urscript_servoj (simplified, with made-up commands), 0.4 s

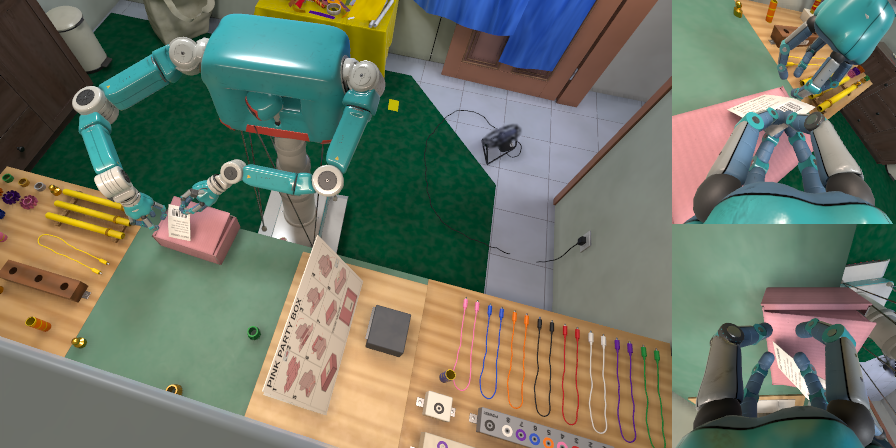R joints 54 63 -53 95 -95 84 92, 479 -322 142, 1 14 -99, -61 79 10, 38, tips 0 -26 123, 26 0 123, 0 26 123, -25 0 123. L joints 62 2 -72 86 13 -46 -143, 432 -229 168, 50 -73 -47, 2 -53 85, 0, tips 0 6 123, 6 0 122, 0 -6 122, -6 0 123. Torso joints 476. Base. Camera 957 350 1253, -46 -8 -88, -19 98 1
right: servoj([0.9352, 1.0992, -0.9167, 1.6621, -1.6658, 1.4619, 1.6104])
right: rq_move(178)
right: set_thumb([0.000, -0.026, 0.123])
right: set_index([0.026, 0.000, 0.123])
right: set_middle([0.000, 0.026, 0.123])
right: set_ring([-0.025, 0.000, 0.123])
left: servoj([1.0824, 0.0371, -1.2613, 1.4978, 0.2215, -0.8060, -2.4952])
left: rq_move(255)
left: set_thumb([0.000, 0.006, 0.123])
left: set_index([0.006, 0.000, 0.122])
left: set_middle([0.000, -0.006, 0.122])
left: set_ring([-0.006, 0.000, 0.123])
set_torso([0.476])
set_base([0.000, 0.000, 0.0000])

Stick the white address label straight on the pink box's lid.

right: rq_move(177)
right: set_index([0.025, 0.000, 0.123])
right: set_ring([-0.026, 0.000, 0.123])
left: servoj([1.0668, 0.0342, -1.2490, 1.5039, 0.2189, -0.8135, -2.5148])
left: set_thumb([0.000, -0.010, 0.113])
left: set_index([-0.015, 0.000, 0.107])
left: set_middle([0.000, 0.015, 0.107])
left: set_ring([0.016, 0.001, 0.107])
set_base([0.000, 0.000, -0.0002])
